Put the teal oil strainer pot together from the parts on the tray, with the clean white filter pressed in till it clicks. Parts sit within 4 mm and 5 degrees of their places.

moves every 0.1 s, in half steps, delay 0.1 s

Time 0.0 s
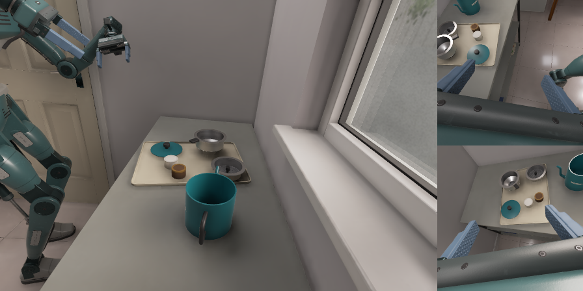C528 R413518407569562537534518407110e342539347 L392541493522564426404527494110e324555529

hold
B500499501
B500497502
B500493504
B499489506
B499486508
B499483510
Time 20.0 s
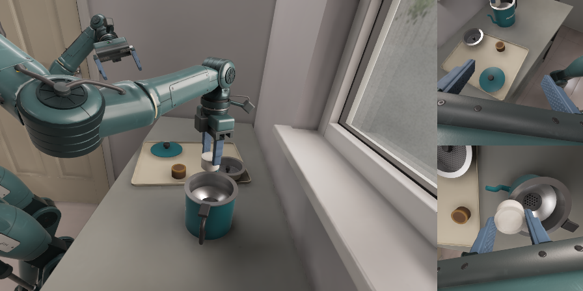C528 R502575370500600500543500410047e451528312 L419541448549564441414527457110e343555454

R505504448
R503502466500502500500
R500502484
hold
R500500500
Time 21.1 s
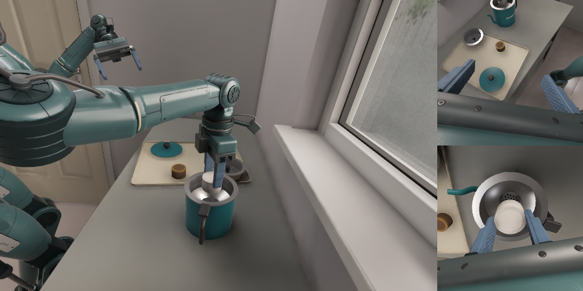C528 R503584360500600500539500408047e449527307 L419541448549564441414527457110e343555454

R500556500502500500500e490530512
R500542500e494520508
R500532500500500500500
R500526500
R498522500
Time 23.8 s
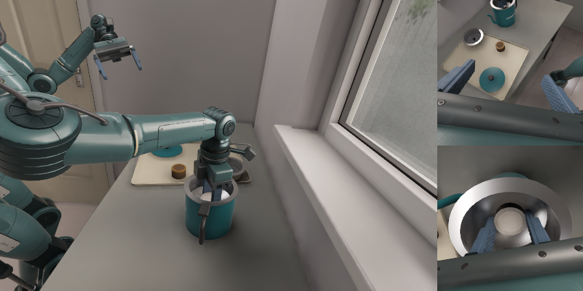C528 R503598360500600501539501408047e447533310 L419541448549564441414527457110e343555454

R500500500
hold
R500500500500500500511
hold
R500498500
hold
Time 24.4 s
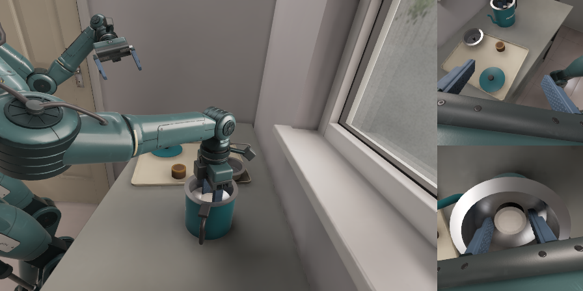C528 R503598360500600501539501408058e447533310 L419541448549564441414527457110e343555454

R500496500
R500480500
R502460502
R506436510
R513424524
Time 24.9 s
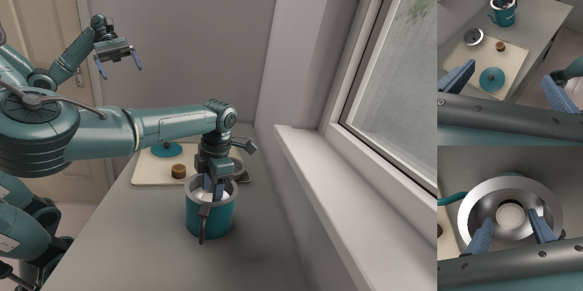C528 R503590361500600501539501408058e448530309 L419541448549564441414527457110e343556454

R529436553506494492500
R540458585512488484500
R543480605515484478500
R539496611515484474500
R529512611517484474500e500530560
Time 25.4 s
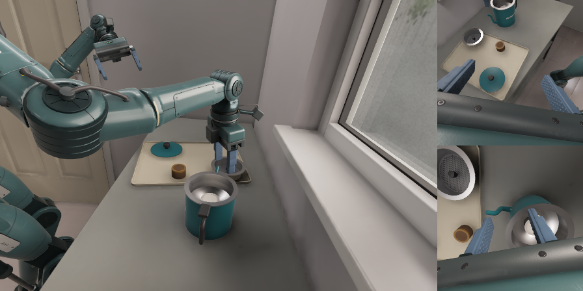C528 R512580382514598511548503412058e453532322 L419541448549564441414527457110e343556454

R517526608517484474500
R505544600515484474500
R496554592513486474500
R490554574511488478500
R491548558508492484500
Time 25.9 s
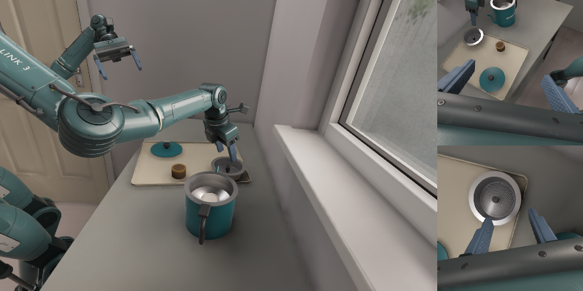C528 R514590407532591525560501420058e450540334 L419541448549564441414527457110e343555454

R493538540504496490500
R495524528
R498512514
hold
hold
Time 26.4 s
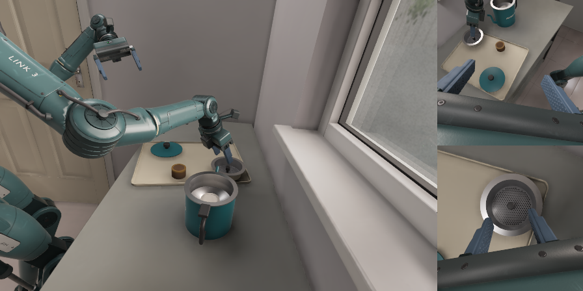C528 R513596414536589527561500421058e448543338 L419541448549564441414527457110e343556454

hold
R506514502500500500482
R514530506
R518542512
R520546515
R516544514
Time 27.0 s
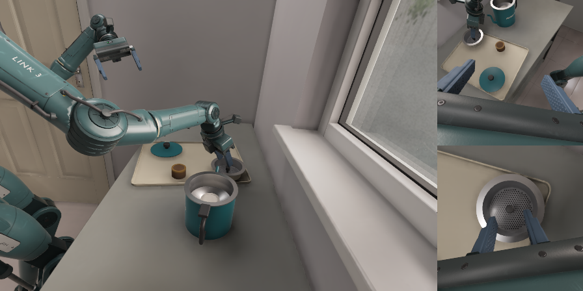C528 R516602415536589528561500421040e448544345 L419541448549564441414527457110e343556454

R514536510
R512526508
R508518506
hold
hold
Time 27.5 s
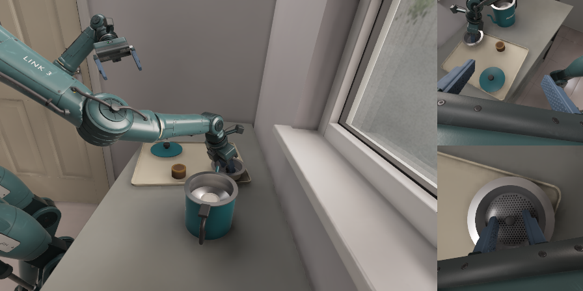C528 R519610418536589528561500421040e447544351 L419541448549564441414527457110e343556454

R500500498
hold
hold
hold
R500500500500500500460
hold
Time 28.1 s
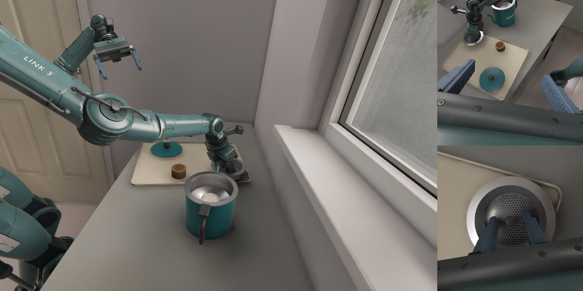C528 R519610418536589528561500421040e447544351 L419541448549564441414527457110e343556454

hold
hold
hold
hold
hold
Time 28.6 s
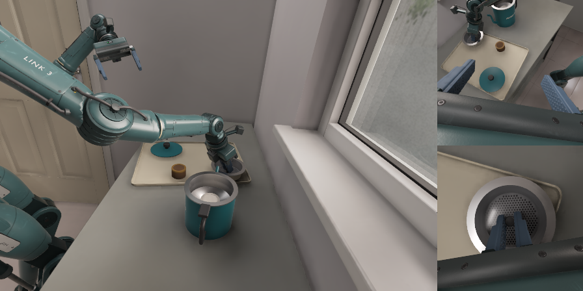C528 R519610418536589528561500421014e447544351 L419541448549564441414527457110e343556454

hold
R500490500
R500472500
R502446496500502500500
R504420492500506502500
R509404478500510502500
R509402462500514502500
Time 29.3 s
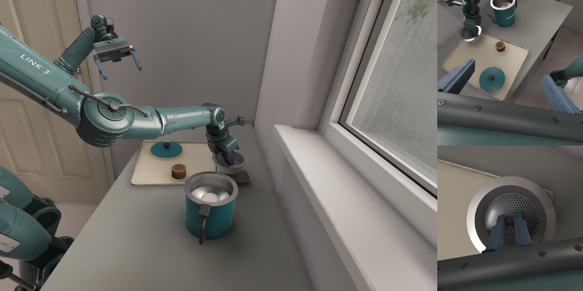C528 R520597417536589527559500419014e450540345 L419541448549564441414527457110e343556454

R508416438500516500500e509484442
R504434418500518500500
R496450402500518500500
R487462396500516500500
R477472393500516500500
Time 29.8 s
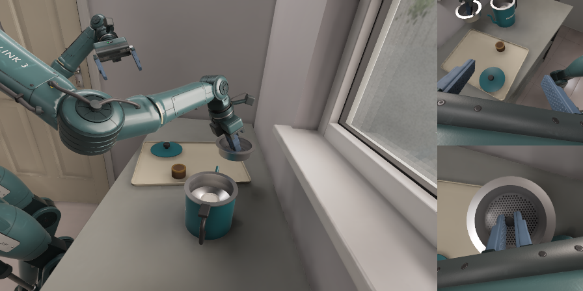C528 R520578397540589521546500411014e450536324 L419541448549564441414527457110e343555454

R467478395500518502500
R459484399500518500500
R454492403500516500500
R454502415500514500500e472440413
R460514431500510500500e476440431
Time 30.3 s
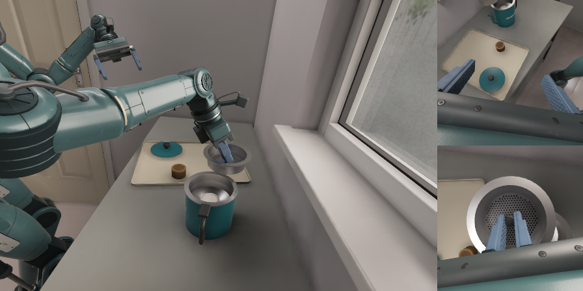C528 R510574370543589515532500405014e444523297 L419541448549564441414527457110e343555454

R467522449e483448454
R479522467
R488516484
R496508494
R500502498
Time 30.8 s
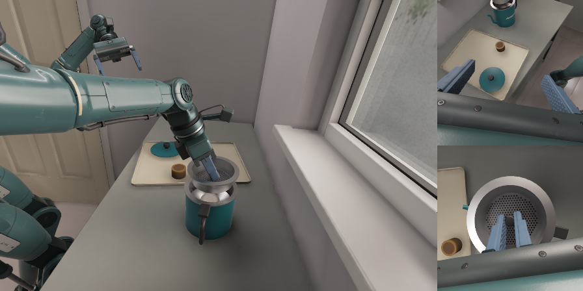C528 R504578360544589513529500404014e441515290 L419541448549564441414527457110e343555454

hold
hold
R500520498
R500540498498500502500
R500548500
R500542500
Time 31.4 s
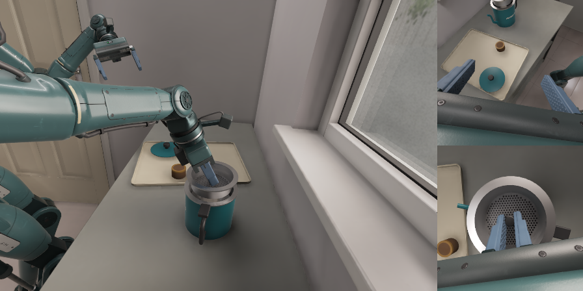C528 R504584360543590513529500404014e440520291 L419541448549564441414527457110e343555454

R498532500
R498522500
R500512500
hold
hold
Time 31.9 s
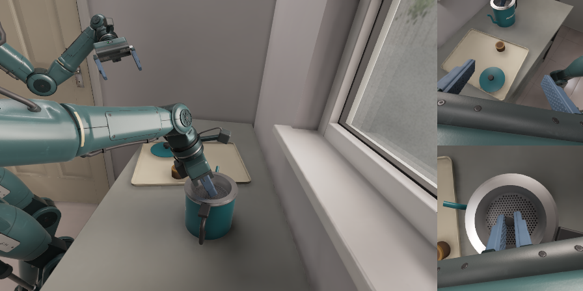C528 R504590360543590513529500404014e439524292 L419541448549564441414527457110e343555454

R500500500500500500536
R500498500
hold
R500492500
R500478500
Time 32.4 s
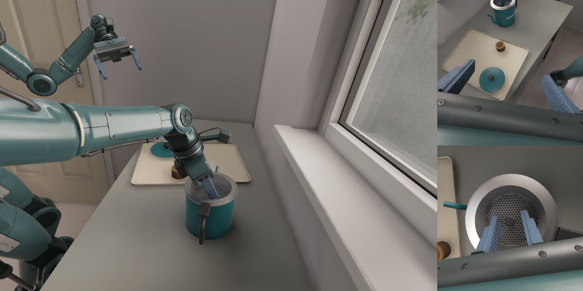C528 R504589360543590513529500404044e439523292 L419541448549564441414527457110e343555454

R498464504
R483456528500498500500
R469456555500494502500
R454468579498484502500
R446480589496476504500
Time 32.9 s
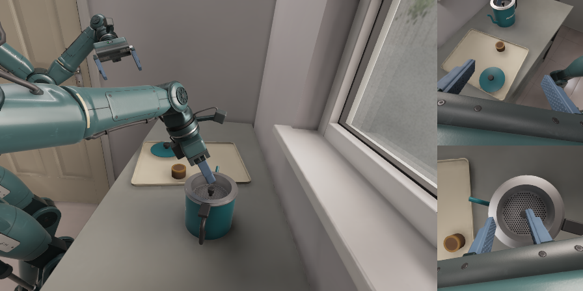C528 R498579370541590514534499406050e442524295 L419541448549564441414527457110e343555454

R442490595498470504500
R442496597498468504500
R440502594498468504500
R440504594500468504500
R440508594500468504500
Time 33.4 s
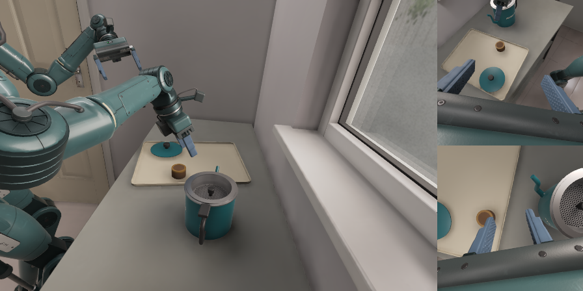C528 R482578395533592523559499420050e444537310 L419541448549564441414527457110e343555454

R440512594500468502500
R442518595502468502500
R442522593502468500500
R444526591502468500500
R444530591504468500500
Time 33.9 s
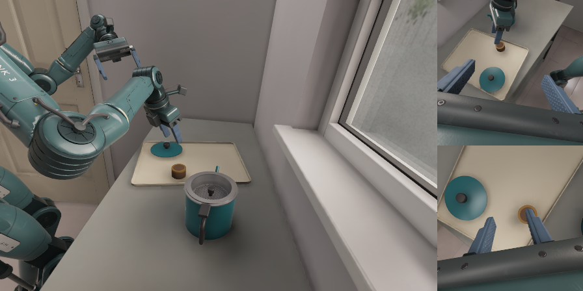C528 R466583420524592532580499440050e444546329 L419541448549564441414527457110e343555454

R448534589504470500500
R454536585504472498500
R464534573502480498500
R473530557502490500500
R481522542502496500500
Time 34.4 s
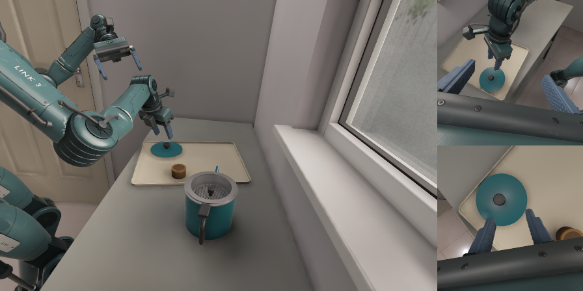C528 R455592441517591538591500458050e441551345 L419541448549564441414527457110e343555454

R487514528
R496508514
hold
R500500500
hold
R500502500
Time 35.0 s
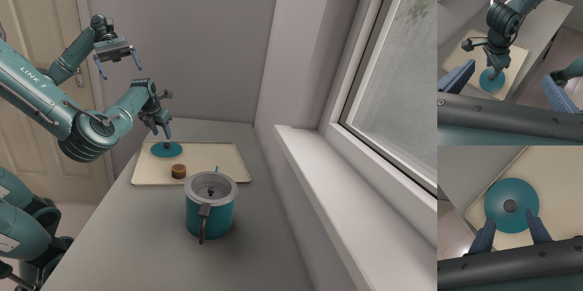C528 R454594444517591538591500459050e439552348 L419541448549564441414527457110e343555454

R504514506
R506530512
R508540518
R509546520
R510544518
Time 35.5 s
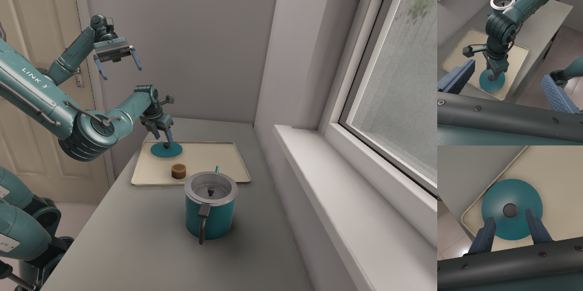C528 R455602448517591538591500459050e438553352 L419541448549564441414527457110e343555454

R506536516
R504526510
R504518508
hold
hold
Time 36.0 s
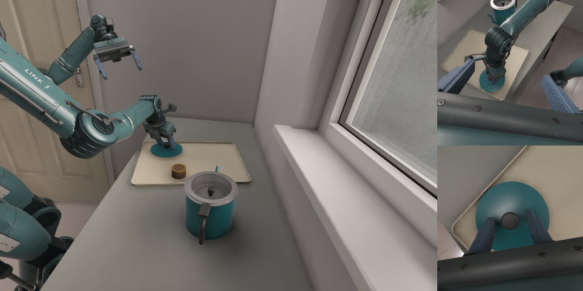C528 R457609451517591538591500459050e436554355 L419541448549564441414527457110e343555454

R500500500
hold
R500500500500500500460
R500500500500500500460
R500500500500500500460
R500500500500500500460
hold
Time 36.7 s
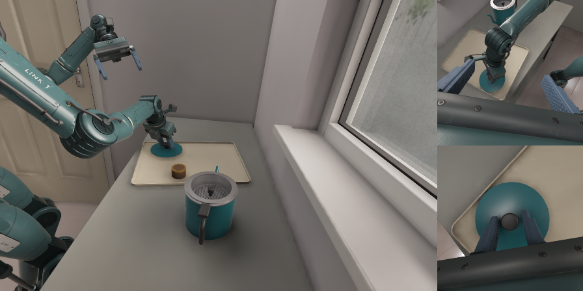C528 R457609451517591538591500459028e436554355 L419541448549564441414527457110e343555454

hold
R500496500
R500480498
R504460492
R517440468500506500500
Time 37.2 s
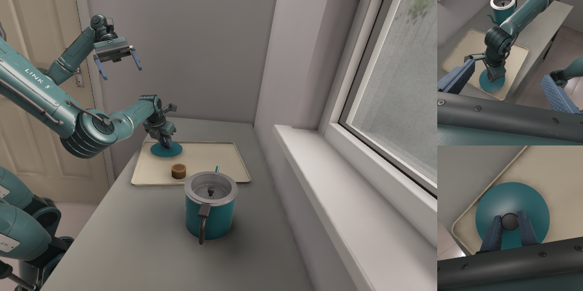C528 R457606450517591539591500459026e437553354 L419541448549564441414527457110e343555454

R531432445498512502500
R540434425498520502500e522486441
R546440413496528502500
R548448407496530502500
R550452403496530502500
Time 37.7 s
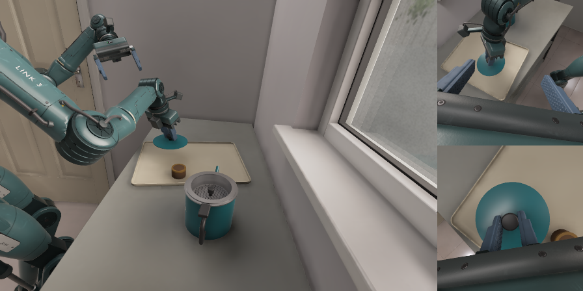C528 R466590433522591534583500444026e443549338 L419541448549564441414527457110e343555454

R552458403498532502500
R553460401498532502500
R553464399498530500500
R553466399498530498500
R553470399500530498500
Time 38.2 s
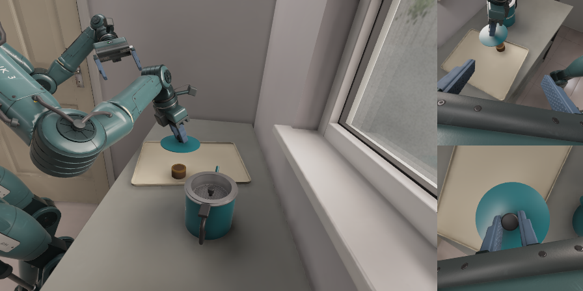C528 R479579407530592525564500424026e446540318 L419541448549564441414527457110e343555454

R555474399500530498500
R555478397500530498500e492456430
R555484397500532498500
R553492399502530498500
R551498401502526496500
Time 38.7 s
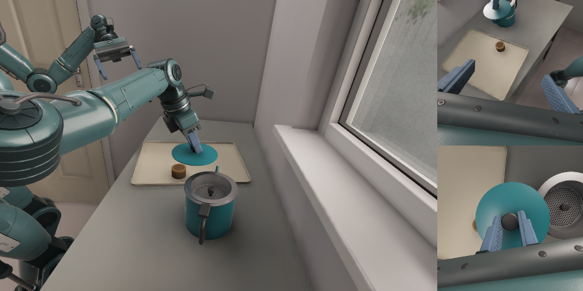C528 R494573380537591516540500409026e444527300 L419541448549564441414527457110e343555454

R544506413500520496500
R536512431500512498500
R525516451
R517512468
R508506484
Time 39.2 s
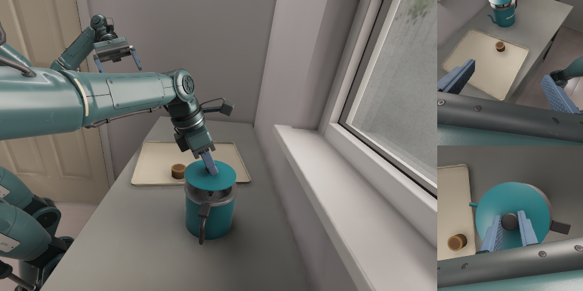C528 R503576361540591513529501404026e441517290 L419541448549564441414527457110e343555454

R502502494498500500500
hold
hold
R498514502
R498526502502500502500
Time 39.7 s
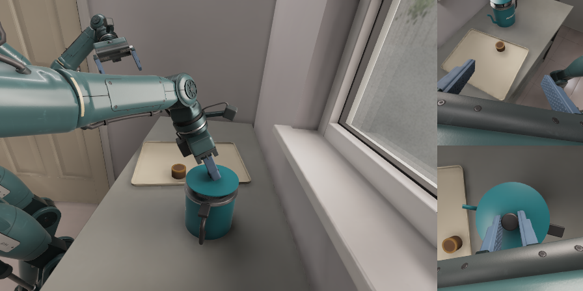C528 R504576360540591512529500404026e441517291 L419541448549564441414527457110e343555454

R498528502
R500518500
R500510500
hold
hold
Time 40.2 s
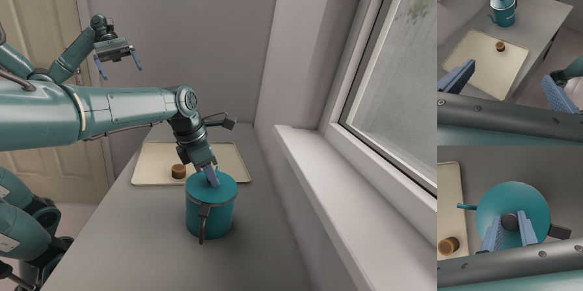C528 R504581360540591513529501404026e440520291 L419541448549564441414527457110e343555454

R498500500500500500540
R498498500
hold
R500494500
R500484500
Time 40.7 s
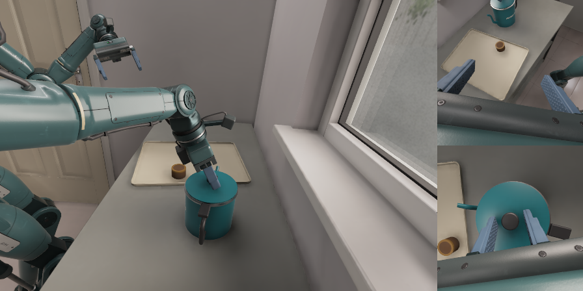C528 R503581360540591513529501404052e440520291 L419541448549564441414527457110e343555454

R500468500
R492450498
R484436498e500458484
R470434497e488480482
R462438495
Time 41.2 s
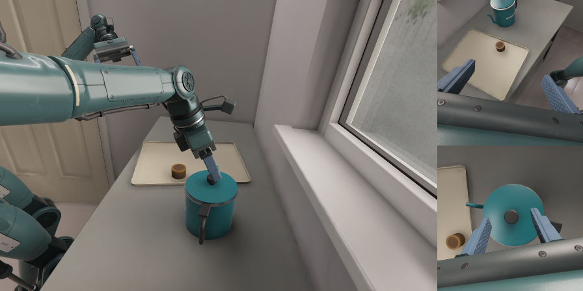C528 R501569360540591513529501404066e440512288 L419541448549564441414527457110e343555454

R460450493
R464462493
R474474495
R482482498
hold
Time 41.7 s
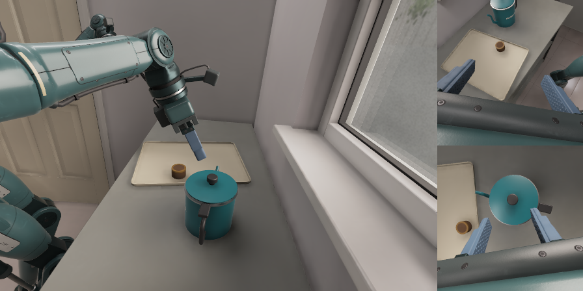C528 R492559358540591513529501404066e435517285 L419541448549564441414527457110e343555454

hold
R500500500
hold
hold
hold
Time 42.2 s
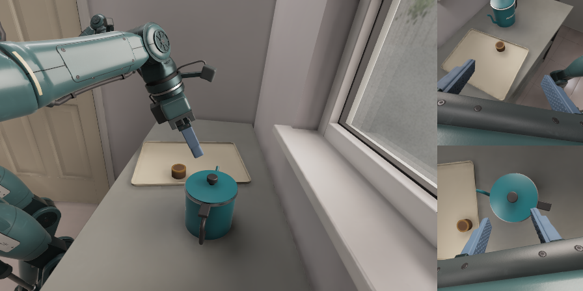C528 R491558358540591513529501404066e435517285 L419541448549564441414527457110e343555454

hold
hold
hold
hold
hold
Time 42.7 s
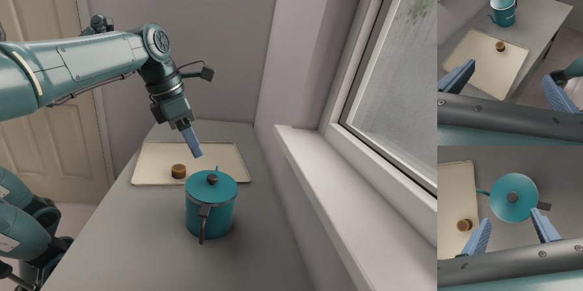C528 R491558358540591513529501404066e435517285 L419541448549564441414527457110e343555454

done
